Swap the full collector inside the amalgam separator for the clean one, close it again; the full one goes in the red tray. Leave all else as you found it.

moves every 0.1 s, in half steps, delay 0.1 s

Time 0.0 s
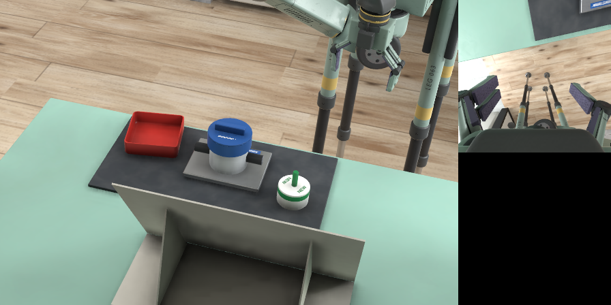C540 R586736600500600500411500546120e527708659

hold
R492494497500516500500
R481484492500544500500
R464474487500572500500
R449472480500596500500e518470535
R442474477500606500500e508488516
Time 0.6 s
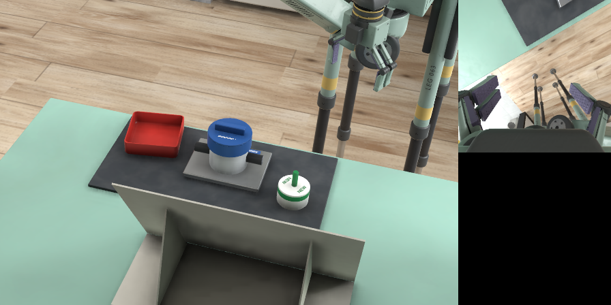C540 R581732598500600500435500576120e529704664

R439476474500610500500e499502502
R439476474499612502500e500500500
R439480474499612502500e503494502
R437482476499610502500e504492501
R437484476500608500500e501500493
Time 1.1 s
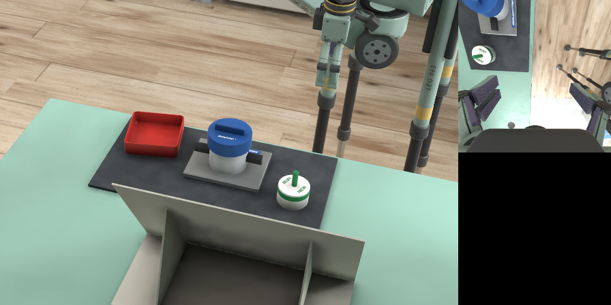C540 R564726591500600500531500595120e530702666

R436486474500610500500e500502490
R436488472500612500500e506492492
R437488473499610502500e503494490
R437490473500610503500e504492488
R434494473500612503500e502498484
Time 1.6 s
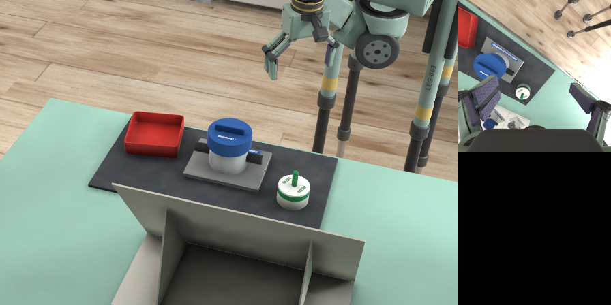C540 R549723585501600500594499533120e531701664

R436496474499610502500e507490488
R436500474499610502500e508490486
R434504473499610502500e507494482
R437510473499610502500e502502478
R437516473500612500500e500502477
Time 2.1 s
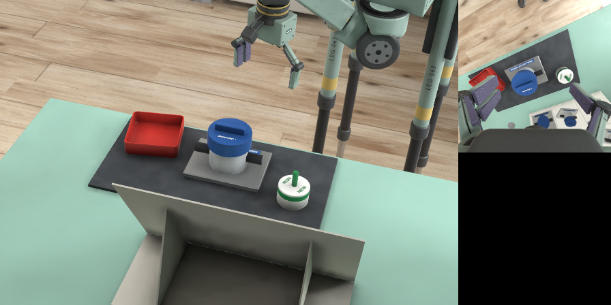C540 R530723577501600500571500430120e532699660

R440526475499612502500e498504480
R446536478499610502500e490516484
R457548484499608502500e485524490
R470556486500604500500e486522499
R483550492500584500500e483526502
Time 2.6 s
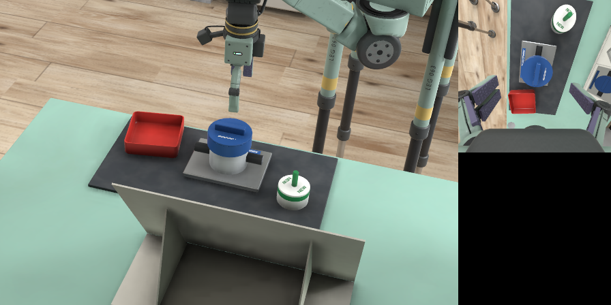C540 R516732572501600500478500403120e531702655

R492532497499556502500e485522503
R498518499499530502500
hold
R502500501500502500500
hold
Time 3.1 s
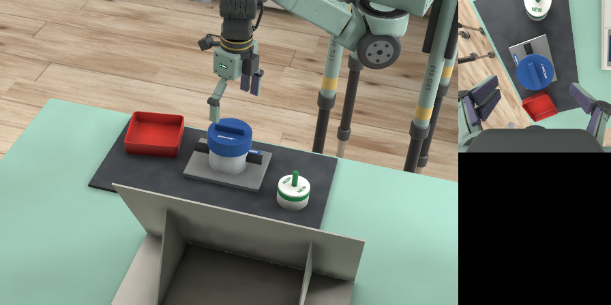C540 R514738571500600500444500417120e528706656

R500500500500500500492
R498514499
R496534499
R494554501
R497562500
R500562500
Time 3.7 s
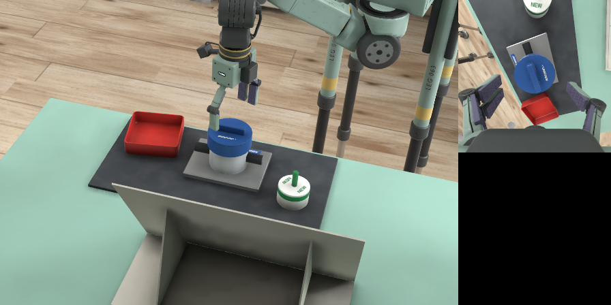C540 R514744571500600500444500417112e527709657

R500558500
R500548500
R500536500
R500520500
hold
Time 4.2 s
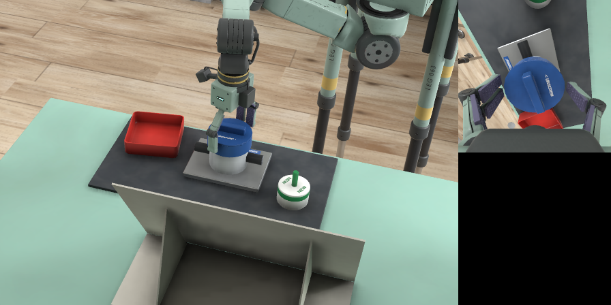C540 R514758571500600500444500417112e524714659

hold
R501500498500500500460
R501500498500500500460
R500500500500500500460
R500500500500500500460
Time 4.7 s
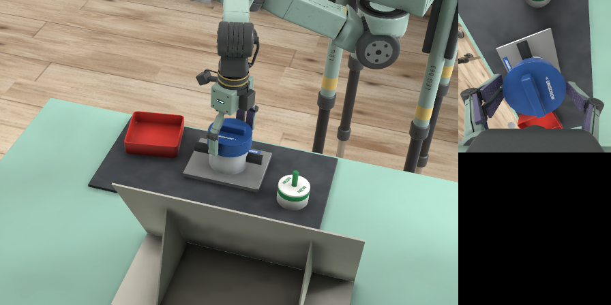C540 R514759571500600500444500417109e523715660

R500500500500500500460
R500500500500500500460
R500500500500500500490
R500500500500500500490
R500500500500500500490
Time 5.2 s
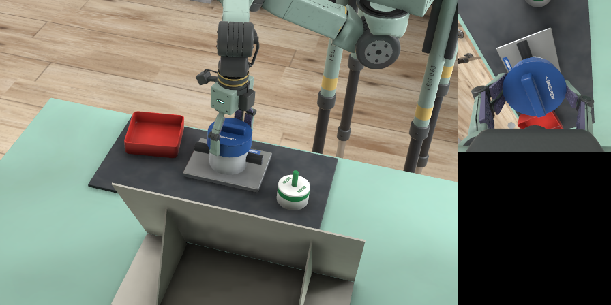C540 R514759571500600500444500417095e523715660

R500500500500482500500
R500500500500458500500
R500500500500428500500
R500500500500404500500
R500500500500394500500
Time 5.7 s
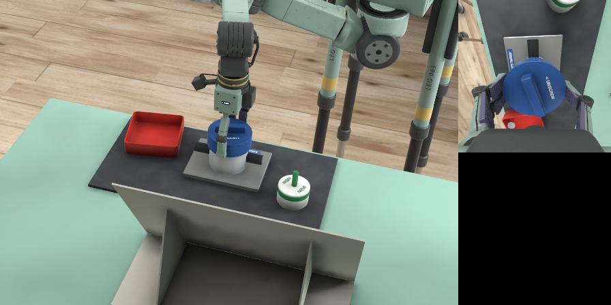C540 R514759571500600500469500405095e523717659

R500500500500392500500
R500500500500394500500
R500500500500392500500
R500500500500390500500e498506496
R500500500500392500500
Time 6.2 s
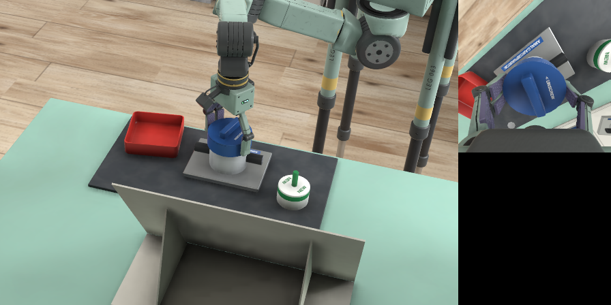C540 R514759571500600500569500428095e520723658

R500500500500392500500
R502500501500392500500e500498500
R500500500500392500500e505486504
R499500502500392500500
R499500502500394500500
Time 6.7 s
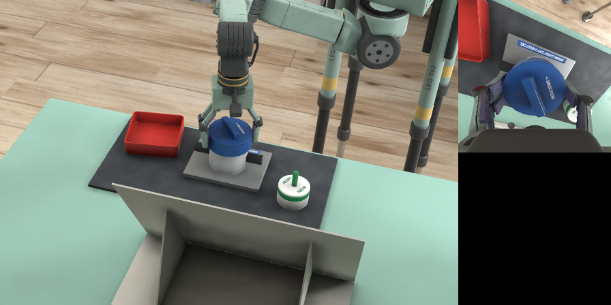C540 R514759571500600500598500518095e520722658

R499500502500392500500e500496503
R499500502500392500500
R499500502500392500500e499504502
R499500502500394500500e503492502
R499500502500392500500
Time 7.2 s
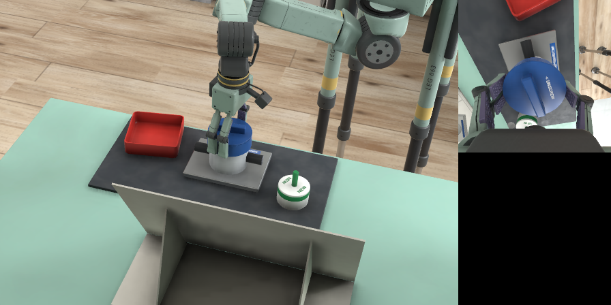C540 R514759571500600500548500588095e520724657

R499500502500390500500
R499500502500392500500e502494501
R499500502500402500500
R499500502500422500500e500498503
R500500500500448500500
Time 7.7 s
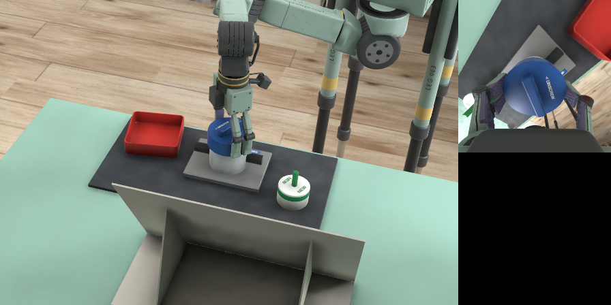C540 R514759571500600500455500589095e520723658

R500500500500476500500
hold
hold
R500500500500500500510
hold
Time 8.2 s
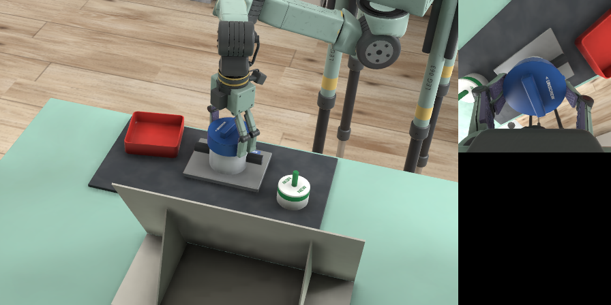C540 R514759571500600500435500576095e520723657

hold
hold
R500500500500506500500
R500500500500530500500
R500500500500560500500
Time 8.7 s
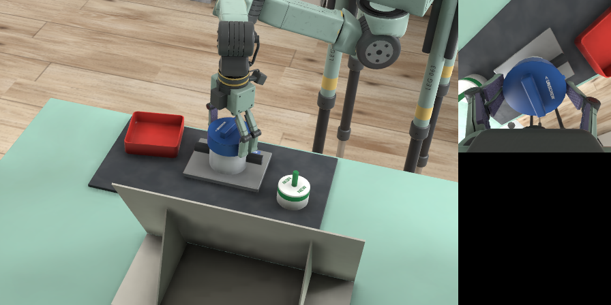C540 R514759571500600500438500579105e520723657

R500500500500586500500
R500500503500604500500
R500500503500610500500
R502498501500616500500
R503500500500614500500
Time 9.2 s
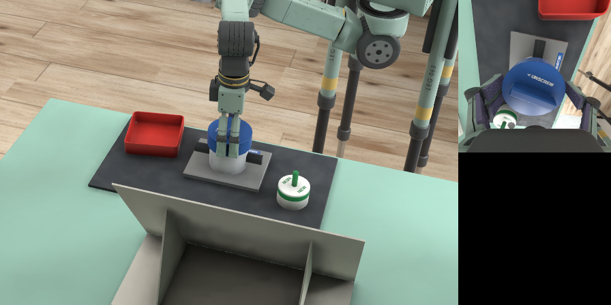C540 R514759571500600501520499598105e522718659

R501500498499612502500
R500500500499614502500e505488504
R502500501498612499500
R501500498498612499500e500502500
R501498498500616500500e500502500
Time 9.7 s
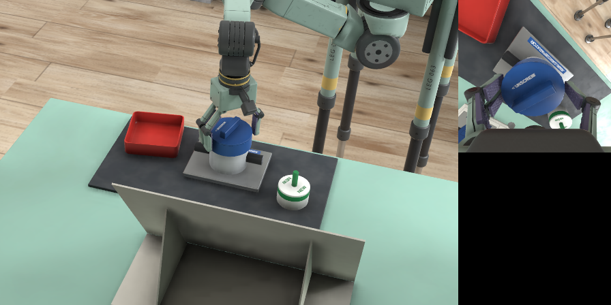C540 R514759571500600500595500532105e524713660

R501500498500612500500e500500497
R500500500500614500500e498502499
R500500497500614500500
R500500497500614500500e498504496
R500500497500612500500
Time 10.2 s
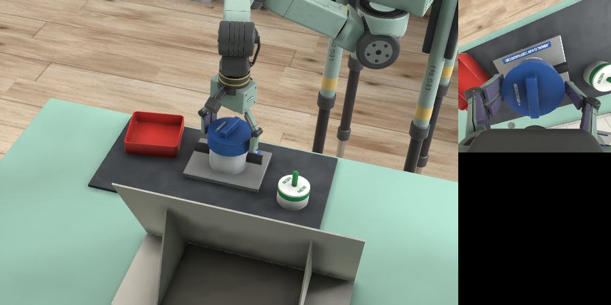C540 R514759571500600500581500442105e524713659

R498502499500614500500e497506500
R497498500500614500500e498504499
R500500500500608500500
R500500500500592500500e500498500
R500500500500570500500e496510499
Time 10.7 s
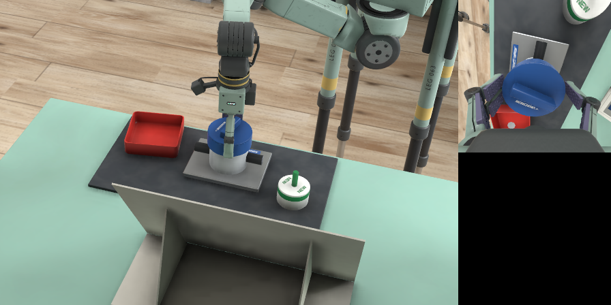C540 R514759571500600500484500401105e524713659

R498502499500538500500
hold
R500498500500502500500
R500500500500500500460
R500500500500500500460
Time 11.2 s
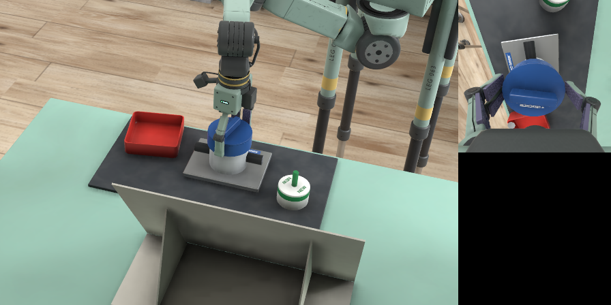C540 R514759571500600500460500408105e524714659

R500500500500500500460
R500500500500500500460
R498502499500500500460
R498502499500500500490
R498502499500500500490
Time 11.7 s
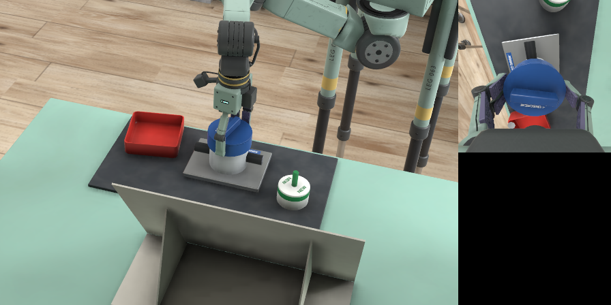C540 R514758571500600500460500408095e524714659

R498502499500500500490
R498502499500492500500
R498502499500468500500
R498502499500442500500
R501502498500414500500
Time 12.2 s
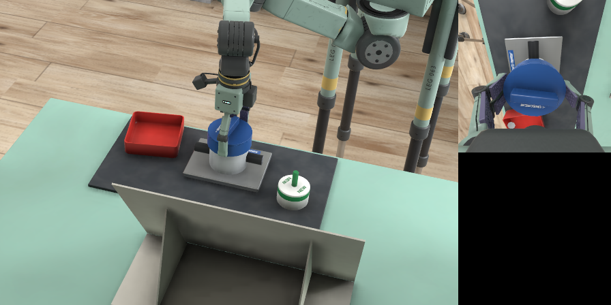C540 R514758571500600500469500405095e524715659

R501502498500394500500
R501502498500386500500
R501502498500384500500
R501502498500386500500
R501502498500384500500
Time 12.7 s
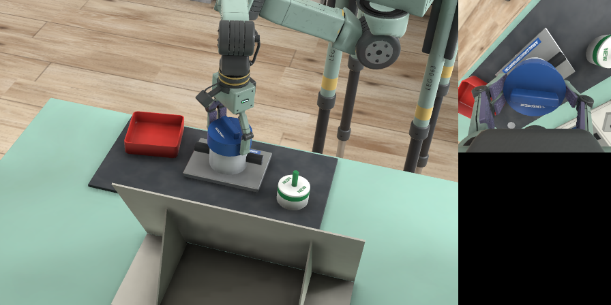C540 R514758571500600500564500423095e521720658

R501502498498384499500e497504500
R502502497500386500500
R504502498500384500500e498504499
R504502498500386500500e502496501
R504502498500384500500
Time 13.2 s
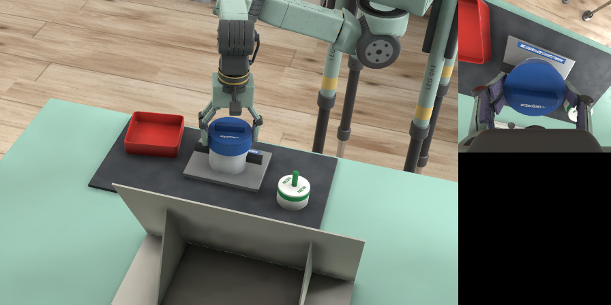C540 R514758571500600500598500517095e520723658

R503502500501384498500e500502500
R503502500501382498500e502496501
R504502501501386498500
R504502501501386498500e498506499
R504502501501384498500e503492502
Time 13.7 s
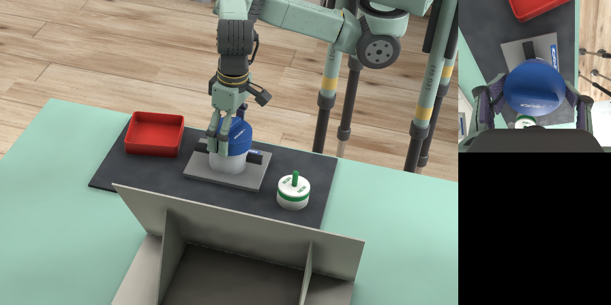C540 R513758571500600500545500589095e520723658

R504502501501384498500
R504502501501388498500
R504502501500402500500e502494501
R503502502500428500500
R503502502500458500500
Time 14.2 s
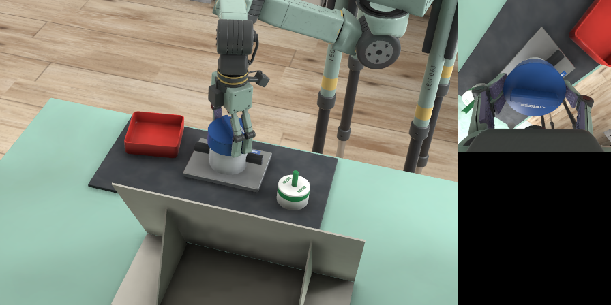C540 R513758571500600499445501583095e520723657

hold
hold
R503502502503500500510
hold
hold
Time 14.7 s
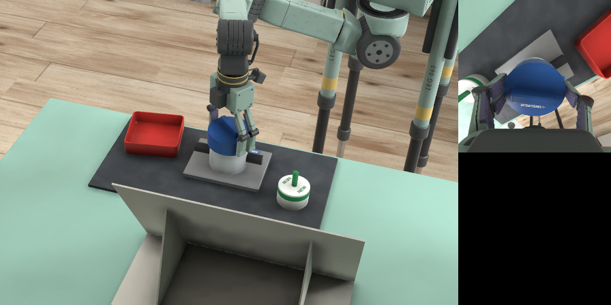C540 R514758571500600499436500577095e521722657

hold
hold
R500500500500516500500
R500500500500544500500
R500500503500574500500
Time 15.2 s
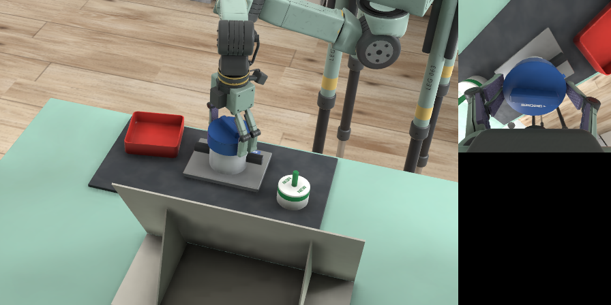C540 R514758571500600500439500579105e521722657

R500500503500596500500
R502498501500608500500e511470509
R500500500500614500500
R500500500499614502500
R500500500499614502500e506486505
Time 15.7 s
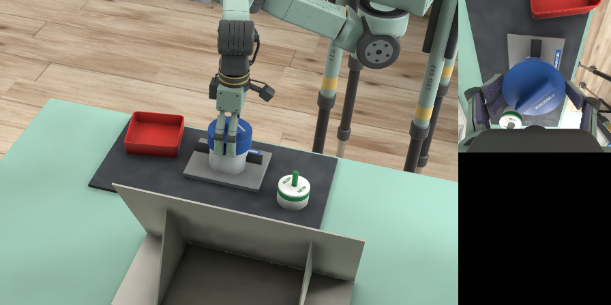C540 R514758571500600501530499595105e523716659

R503500500498614499500e502496501
R503500500498614499500e502496501
R501500498500614500500e498504499
R501498498500614500500
R501500498500612500500e498504499
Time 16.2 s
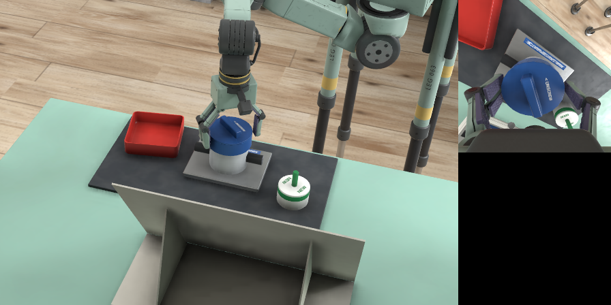C540 R514758571500600500598500522105e524714660

R500500500500614500500
R500502497500612500500e500502500
R498500499500614500500e498504499
R500500497500612500500e501500498
R498500499500614500500e498502499
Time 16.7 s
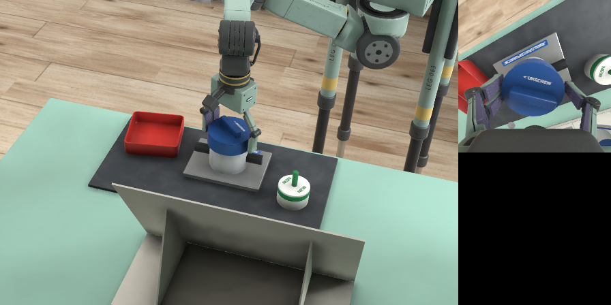C540 R514758571500600500568500426105e524714659

R500500500500612500500
R500500500500612500500e500498500
R498498499500602500500e498506499
R498500499500582500500
R499500502500554500500
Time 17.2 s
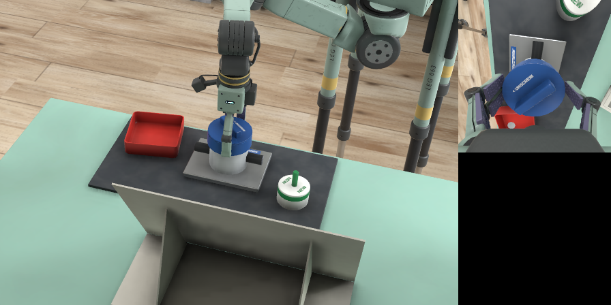C540 R514758570500600500476500403105e524714659

R500500500500522500500
R500502500500506500500
R500502500500500500460
R500500500500500500460
R500498500500498500460
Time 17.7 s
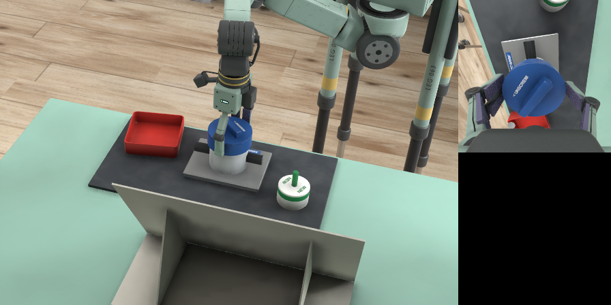C540 R514758571500600500460500408102e525712659

R500500500500498500460
R498500499500500500490
R500500500500500500490
R500500500500500500490
R500500500500490500500
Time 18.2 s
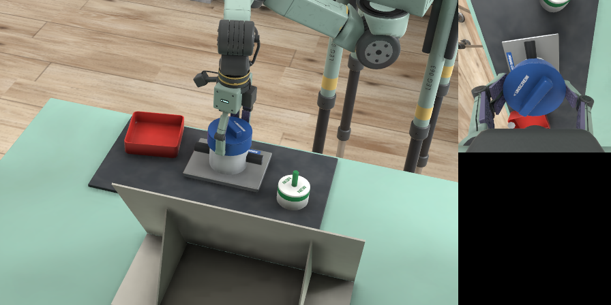C540 R514758571500600500461500408095e525712659

R501500498500474500500
R501500498500444500500
R501498498500412500500
R501498498500392500500
R501498498500384500500
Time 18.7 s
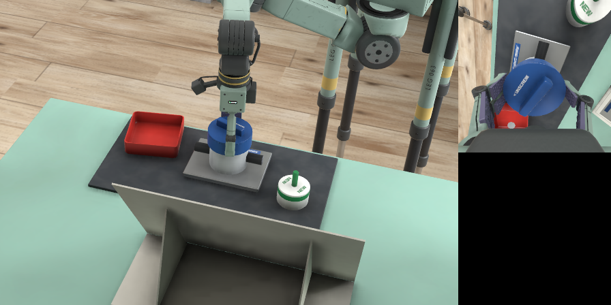C540 R514758571500600500498500400095e523715659

R501498498500384500500
R501498498500386500500
R501498498500384500500
R503498500500384500500e495514496
R503498500500388500500e498504499
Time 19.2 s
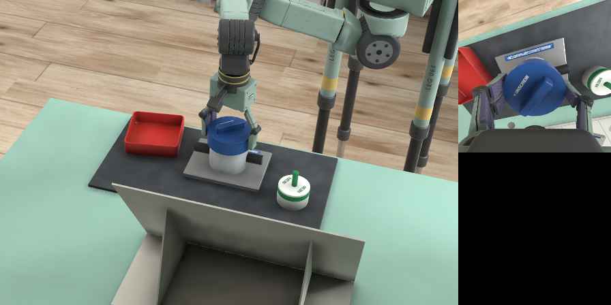C540 R514758571500600500590500457095e521722658

R503498500500384500500
R503498500500384500500e500500500
R503498500500384500500e503492502
R503498500500386500500
R503498500500386500500e500500500
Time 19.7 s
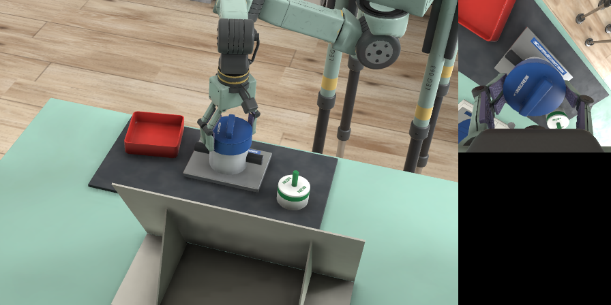C540 R514758571500600500583500556095e521722658

R503498500500382500500e502492501
R503498500500386500500
R503498500500384500500e500500500
R504498501500388500500e503494500
R504498501500406500500
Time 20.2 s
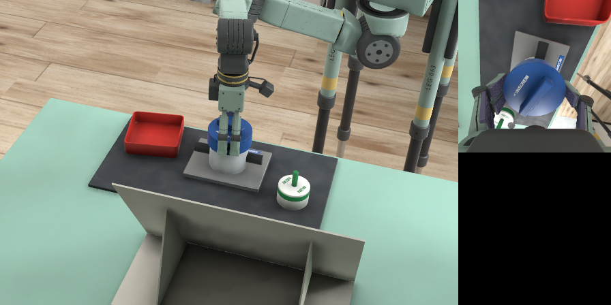C540 R513758571500600500493500600095e520722658

R503496502500432500500
R503496502500462500500
hold
hold
R502494501
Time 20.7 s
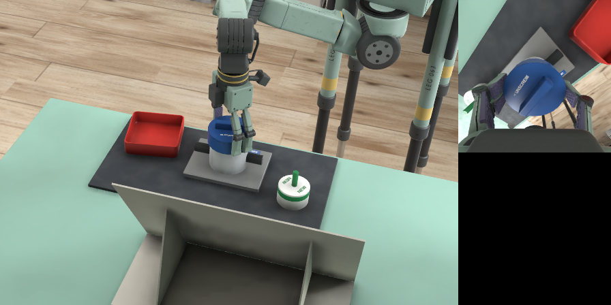C540 R514757571500600499452501588095e520723657

R502472501
R506450502
R529446502
R559458503
R587482503
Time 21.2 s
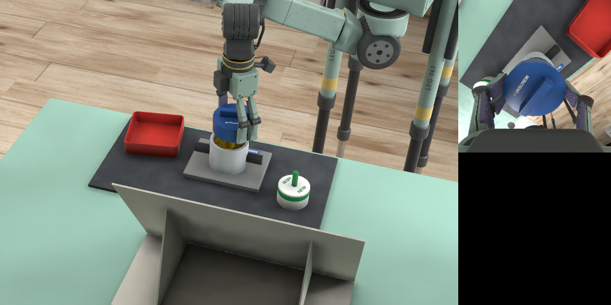C540 R518748571500600499452500588095e522719656

R603508505
R609534505501500498500e500498503
R603550505
R592566504
R582580504
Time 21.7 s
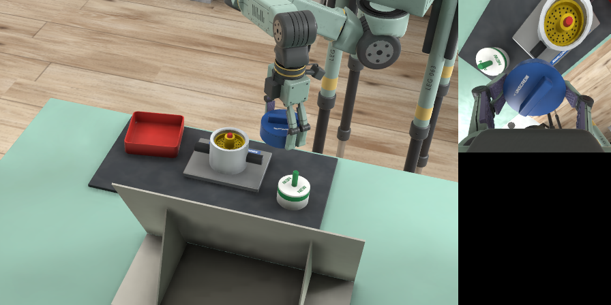C540 R542753572499600500452499588095e523717657

R557586502
R537586501
R516566500
R504544501
R500520500
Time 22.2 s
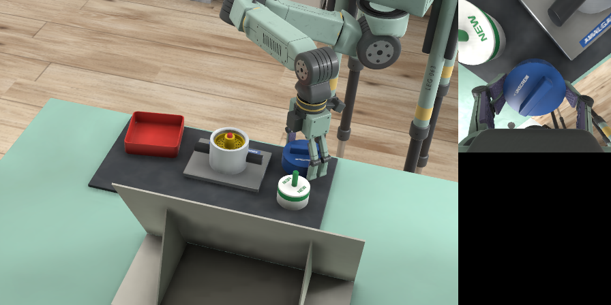C540 R555775573500600500452500588095e520725655

hold
hold
R500502500500500500513
hold
hold
hold
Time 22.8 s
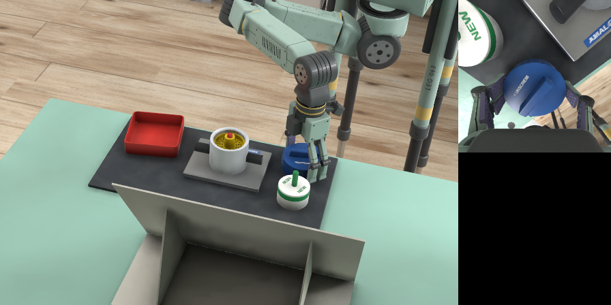C540 R555776573500600500452500588099e520727655

hold
hold
R500482500
R500454500
R497428500500500500460
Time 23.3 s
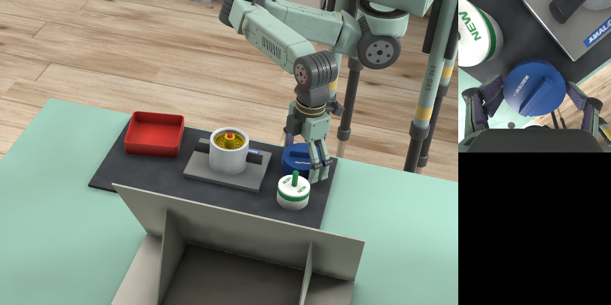C540 R555775573500600500452500588108e520726655

R494414501500500500460
R488404498500500500460
R481402498
R467406497
R453416498502500501460e517464498
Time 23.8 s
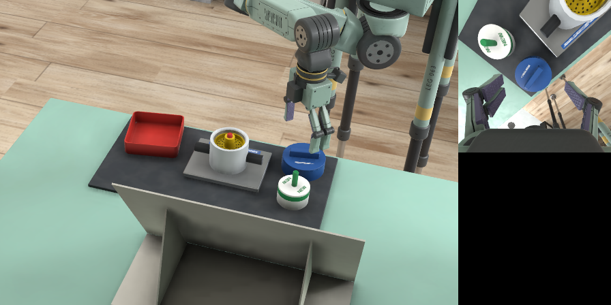C540 R553752573500600500452501588105e523716655

R436428497502500501460e514470498
R423442497500500500460e508482499
R411464496500500500460
R404488495502500501460
R404514495502500501465
